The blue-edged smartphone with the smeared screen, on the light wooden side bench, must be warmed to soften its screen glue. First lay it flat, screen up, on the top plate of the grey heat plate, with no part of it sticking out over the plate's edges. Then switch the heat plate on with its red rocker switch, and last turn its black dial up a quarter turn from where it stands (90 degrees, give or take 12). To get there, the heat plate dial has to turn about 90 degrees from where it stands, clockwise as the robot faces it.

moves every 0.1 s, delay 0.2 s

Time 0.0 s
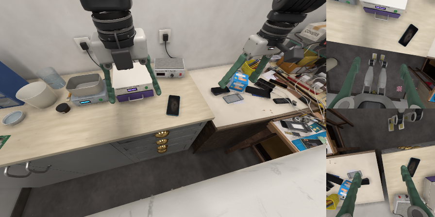C555 R577573335500600500403500477124e633476292 L481562308500600500597500523124e415474280 E487555

hold
E495490
E484468
E472445
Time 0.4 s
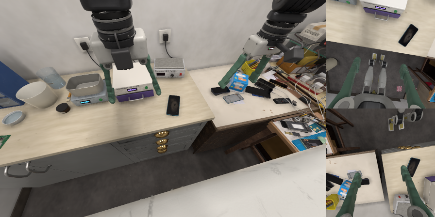C555 R576573335500600500403500477124e633476292 L481562308500600500597500524124e415474280 E486555

E467434
E473446
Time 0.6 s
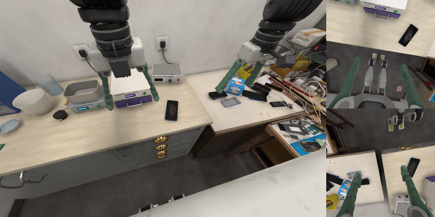C551 R573574336500600500404500473124e631477295 L479563306500600500596500527124e413476275 E484551

hold
hold
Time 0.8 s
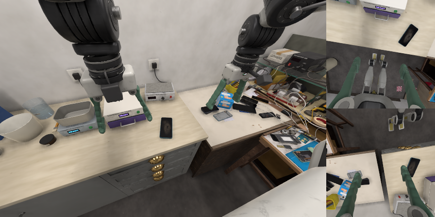C542 R565577339500600500406500466124e626480303 L473566302500600500594500534124e410478266 E480542

R500500500
hold
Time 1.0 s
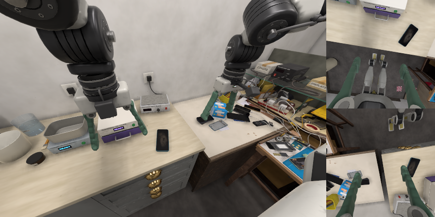C538 R561579340500600500407500463124e623482306 L471567300500600500593500537124e409480262 E478538

hold
hold
R501500500
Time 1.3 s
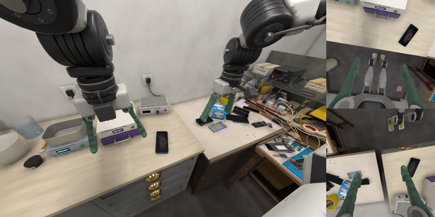C538 R561579340500600500407500463124e623482306 L470568299500600500593500537124e409480262 E478538

R505499501500497501500
R510499502500494503500e514503491
R518498502500490506500e525507483
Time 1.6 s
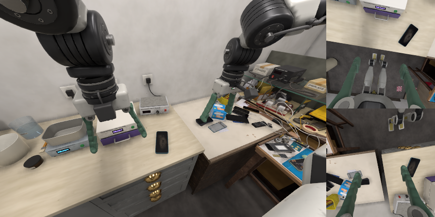C538 R561579340500600500407500462124e623482306 L470568299500600500593500537124e409480262 E478538

R525498503500485509495e534511476
R530499503501479512500e543523474
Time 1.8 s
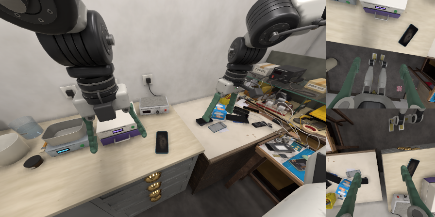C538 R564579341497600500410497457124e626483304 L470568299500600500593500537124e409480262 E478538

R531501502502476514493
R526505500503474516500
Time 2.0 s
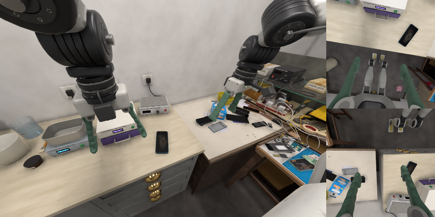C538 R570578341489599499417490445123e634485299 L470567299500600500593500537124e409480262 E478538

R519509499505473516500
R511510497506473516500e527544485
